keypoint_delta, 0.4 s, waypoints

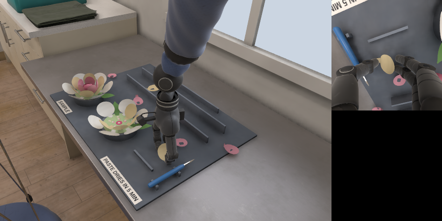R 18 603 601, 1 100 1, -26 0 97, 42, tips 0 -33 176, 15 32 178, -15 31 178. Base. Camera 634, 2 60 80, 100 -3 0

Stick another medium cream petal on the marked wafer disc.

R501491495497500512503500489t500506500i500494500m500493500
